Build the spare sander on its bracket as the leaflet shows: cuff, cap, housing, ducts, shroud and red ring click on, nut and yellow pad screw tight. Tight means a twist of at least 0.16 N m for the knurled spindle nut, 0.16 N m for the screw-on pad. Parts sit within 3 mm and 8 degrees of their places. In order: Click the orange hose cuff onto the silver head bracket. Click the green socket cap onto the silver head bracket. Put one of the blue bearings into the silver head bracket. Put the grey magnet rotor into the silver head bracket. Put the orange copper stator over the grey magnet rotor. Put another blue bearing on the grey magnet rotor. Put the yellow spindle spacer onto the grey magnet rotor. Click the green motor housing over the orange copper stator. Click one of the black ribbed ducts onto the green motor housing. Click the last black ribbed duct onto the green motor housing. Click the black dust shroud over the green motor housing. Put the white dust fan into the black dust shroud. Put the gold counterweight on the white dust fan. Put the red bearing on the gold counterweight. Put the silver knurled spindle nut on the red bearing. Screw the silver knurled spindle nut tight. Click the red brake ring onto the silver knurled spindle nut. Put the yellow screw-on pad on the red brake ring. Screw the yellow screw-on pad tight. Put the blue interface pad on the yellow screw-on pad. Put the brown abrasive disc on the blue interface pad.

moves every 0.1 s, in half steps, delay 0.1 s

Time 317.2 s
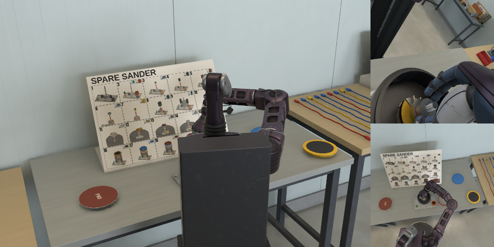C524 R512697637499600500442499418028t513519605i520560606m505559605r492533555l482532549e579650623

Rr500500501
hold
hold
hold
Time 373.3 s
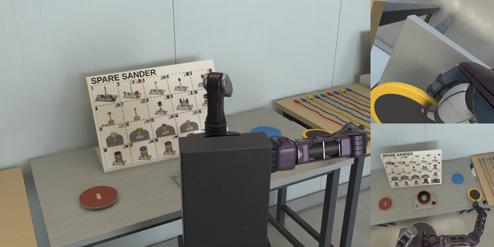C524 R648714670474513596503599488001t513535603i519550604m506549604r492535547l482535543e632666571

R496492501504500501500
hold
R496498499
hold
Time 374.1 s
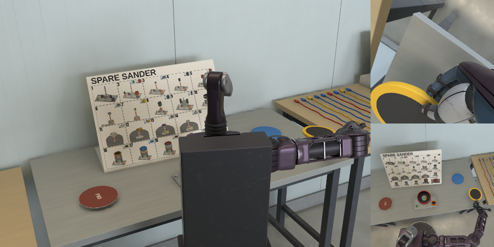C524 R648710670474509596503600491001t513536604i519550604m505549604r492536547l482535543e633666569

R496442499e500448500
R496434499e501448498
R496440499e501450498
R496448499e500452500
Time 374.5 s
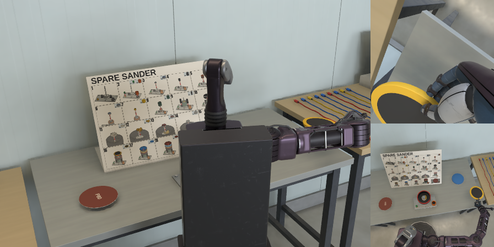C524 R648700670474509596503600491001t513536604i519550605m505549604r492536547l482535543e633656569

R499452498e500452500
R498450499e499452502
R496456499e499452504
R496472499e499464504
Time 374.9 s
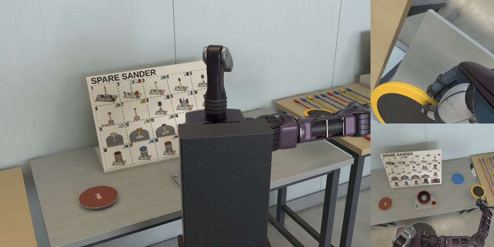C524 R648690670474509596503600491001t513536604i519550605m505549604r492536547l482535543e633646569

hold
hold
hold
hold
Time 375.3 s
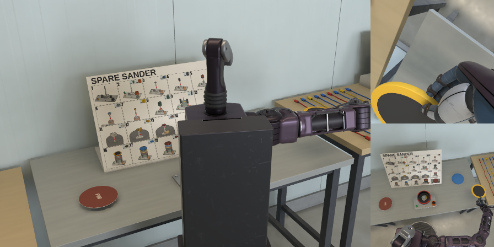C524 R648688670474509596503600491001t513536604i519550605m505549604r492536547l482535543e633642570

hold
R478494498502494501500
R456492500502488501500
R425486502500480500500
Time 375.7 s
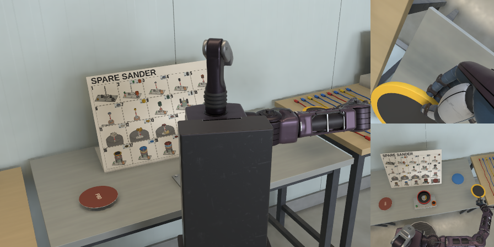C524 R645687670472509596503600492001t513536604i519550605m505549604r492536547l482535543e633642569

R402480502500472500500
R387478502500466500500
R381478504500464500500t501518491m500492497
R379480504500466500500
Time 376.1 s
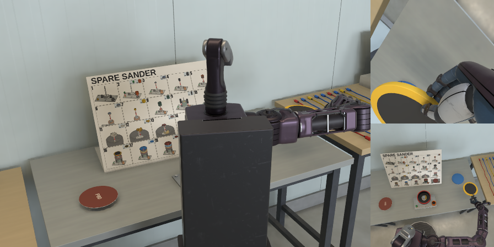C524 R626684670454509588504600492001t513536604i519550605m505549604r492536547l482535543e633641568

R381480504500466500500
R381480504500464500500
R382478505500464500500e487490538
R382482501500464500500
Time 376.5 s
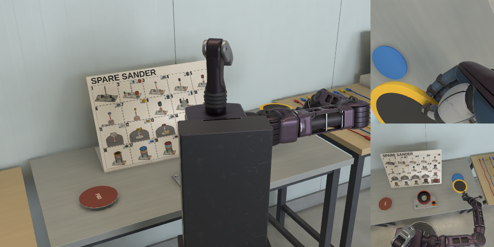C524 R602680671434510575507600493001t513536603i519550605m505549605r492536547l482535543e632640573

R383484497502464501500
R386490485500464500500
R389492474500462500500
R395500459500462500500
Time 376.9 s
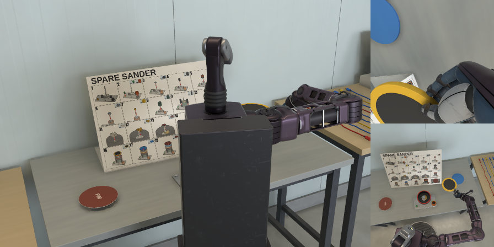C524 R578678670418510557508599495001t513536603i519550605m505549605r492536547l482535543e629639580

R398506447500460500500
R401510439500460500500
R401512438500458500500
R400512435500458500500
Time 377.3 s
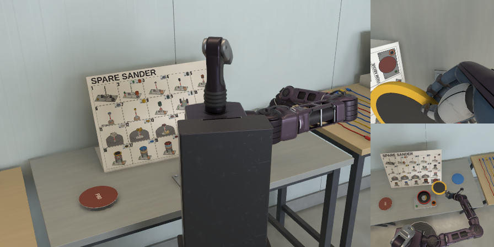C524 R558679658406510532510599497001t513536603i519550605m505549605r492536547l482535543e627640585

R402510436500458500500
R400512435500458500500
R405512439500462500500
R423510450500470500500
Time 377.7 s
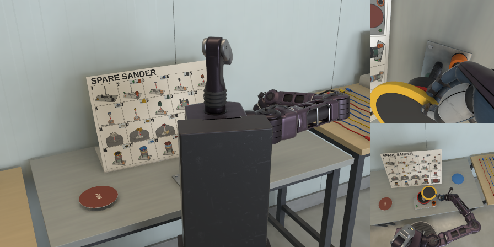C524 R538682645401511504511599500001t513536603i519550605m505549605r492536547l482535543e623642591

R447506465500478500500e478476533
R474502482
hold
hold
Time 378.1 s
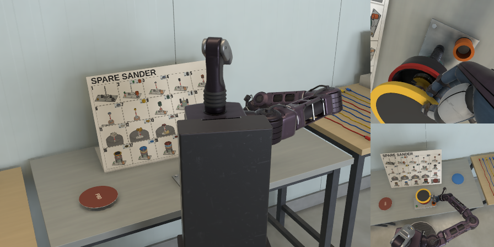C524 R529683639401511492511599502001t513536603i519550605m505549605r492536547l482535543e618639598

hold
hold
R498504501503500503500
R499510502507500504500
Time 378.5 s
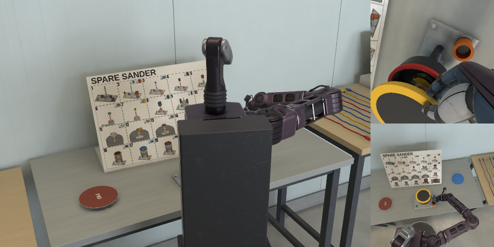C524 R529683639401511492511599502001t513536603i519550605m505549605r492536547l482535543e618639598

R501514504507500504500
R501514504507500504500
R499508502505500504500t500518492
hold
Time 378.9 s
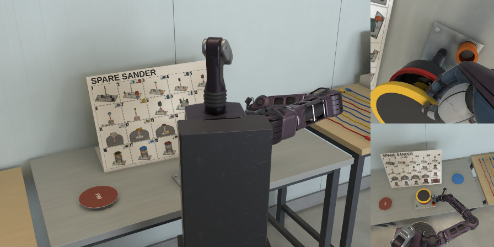C524 R529686640401509492508599507001t513536603i519550605m505549605r492536547l482535543e618641598

R499498498
hold
hold
R498504499
R498508499499500502500
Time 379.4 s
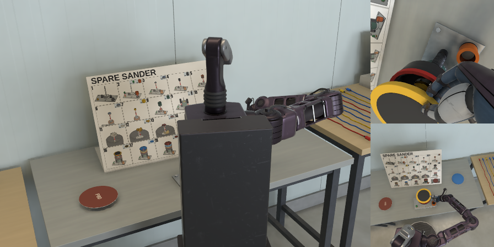C524 R529686640401508492508599507001t513536604i519550605m505549605r492536547l482535543e619641597

R498512499
R499514498
R497514497
R499512498
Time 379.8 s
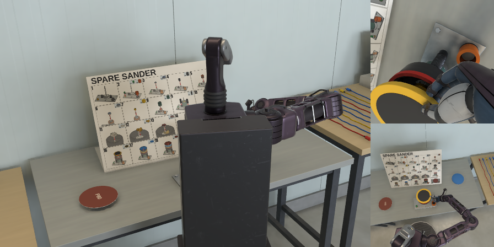C524 R529689640401508492507600507001t513536604i519550605m505549605r492536547l482535543e618643597

R498510499
R498506499
hold
hold
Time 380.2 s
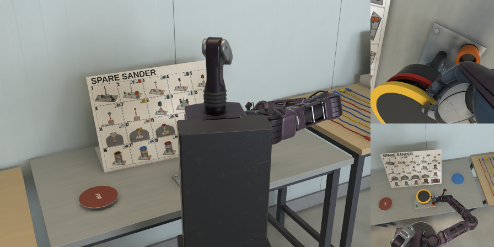C524 R529691640401508492507600507001t513536604i519550605m505549605r492536547l482535543e618644598

hold
hold
R500502500
hold
hold
Rt500519490
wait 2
Rt500510496i500497499m500496499
Rt500500501i500501500m500500501
Rt500498500i500502500m500502500
Rt500497500i500504500m500505500
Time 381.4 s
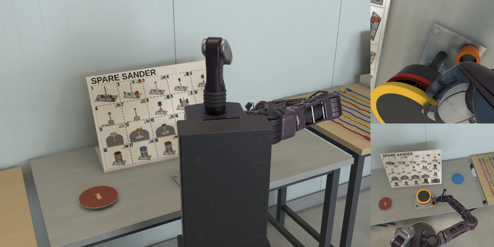C524 R529691640401507492507600507003t512534604i519550605m505549605r492536547l482535543e618644598

Rt500497499i500504500m500505499
Ri500501500m500502500
Ri500498500
Ri500497500
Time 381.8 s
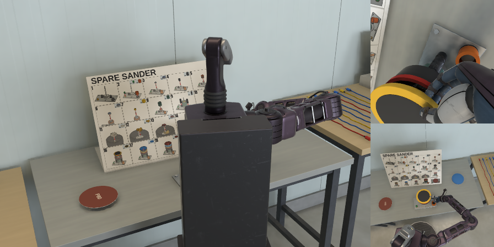C524 R530691640401507492507600507010t512531604i519554605m505553605r492536547l482535543e618644598

R501498498
R507498498
R518500501t500497500r500500501l500500501
R531500502t500496500i500501500r500500502
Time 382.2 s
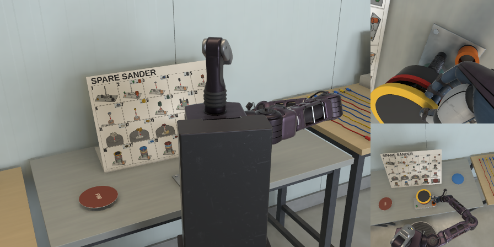C524 R530691640401507492507600507009t512530604i519551605m505553605r492536547l482535543e619644597

R535500501r500500503l500500502
R527498501m500501500r500499503l501498504
R515498500t500498501i501501501r500497503l500499503
R504500499r500498503l500500503
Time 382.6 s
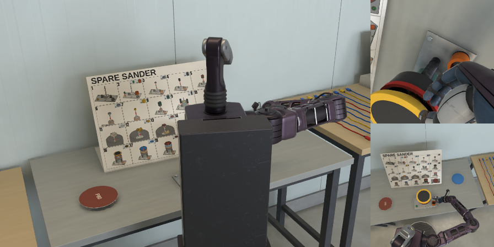C524 R536691641401507492507600507013t512527604i519552605m505553605r492535549l481535545e621644594

Rr500499503l500500502
hold
Rr500500502
R496496499501498498500t501498500i500503500m500502500l500500501
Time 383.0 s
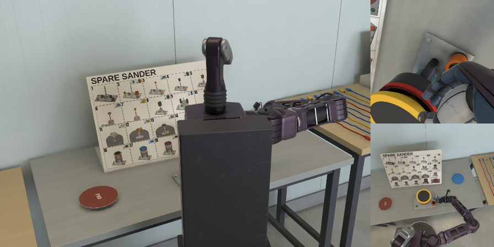C524 R537691641401507492507600507015t512525605i520553606m505554605r492533553l482533549e621644593

R490484499502496492500r500500501
R479468500503492482500r500501501l501500501
R462442504505486468500t500499500
R448422507508480457500e452422555
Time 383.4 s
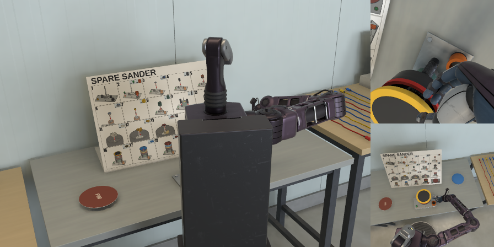C524 R535687641402515488514599509020t513523605i520556606m505556605r492534555l482533550e620642595

R436422507510474447500
R432442506510472441500
R430468506510472441500
R434494505509474444500e380426558
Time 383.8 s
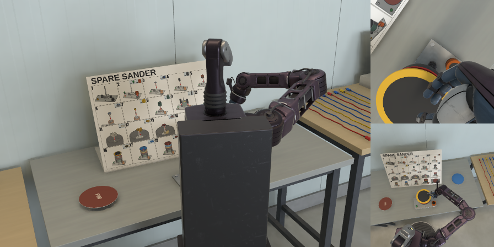C524 R525676642414546476542589518020t513523605i520556606m505556605r492534555l482533550e607626608

R454522502506482462500e409452537
R477538500505492483500e451482520
R497532497
hold
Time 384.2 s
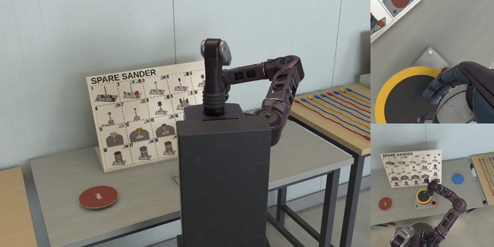C524 R516680643434568469562573529020t513523605i520556606m505556605r492534555l482533550e588617617

R499502496500500500500
hold
hold
R498498499
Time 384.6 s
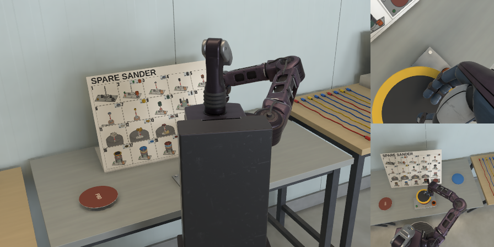C524 R517681642434568469562573529020t513523605i520556606m505556605r492534555l482533550e588617617

R498500499
R497512497
R495526496
R497526497
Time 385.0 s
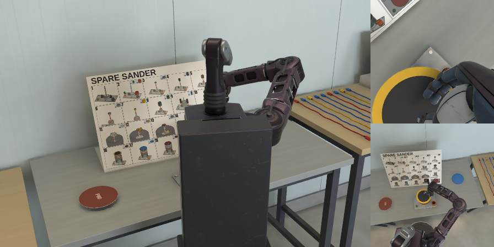C524 R516683642433568469561573529020t513523605i520556606m505556605r492534555l482533550e588617617

R499516498
R499506498
hold
Rm500504502
hold
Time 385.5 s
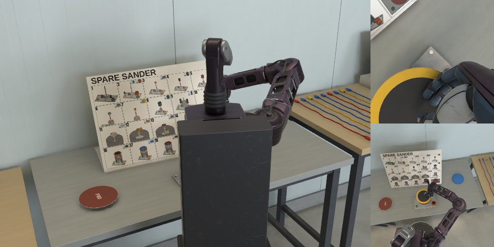C524 R517685643434568469562573529019t513523605i520556606m505553604r492534555l482533550e588619618

Rm500505502
R498502491
R501502482m500506502
R501504465
R495504449
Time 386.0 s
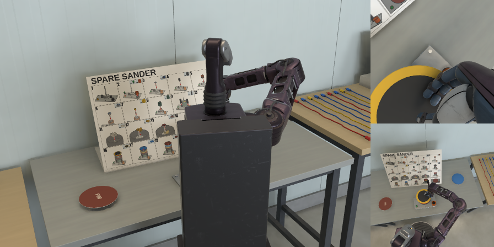C524 R517685641434568469562573529019t513523605i520556606m505554605r492534555l482533550e588619618

R473504439m500506502
R441504434m500507502
R412504457e432486523
R399504497m501507501
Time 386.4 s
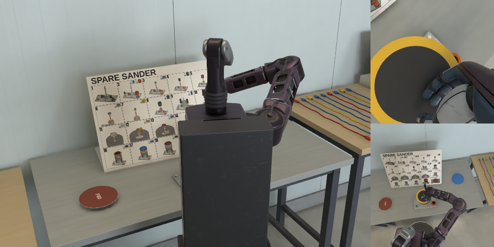C524 R511685629434569469562573529019t513523605i520556606m505554605r492534555l482533550e587617617

R417504544
R452506578
R498506589m501507502
R544504581m501508502
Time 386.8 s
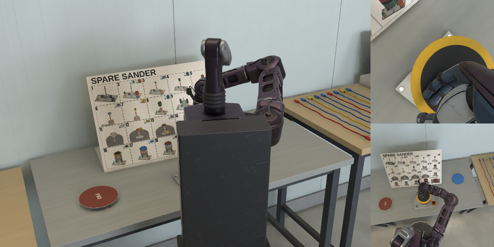C524 R498685639434569469562573529019t513523605i520556606m505554605r492534555l482533550e573618622

R577504546
R591504502
R576504457m501509502e581488468
R546504422e562480469
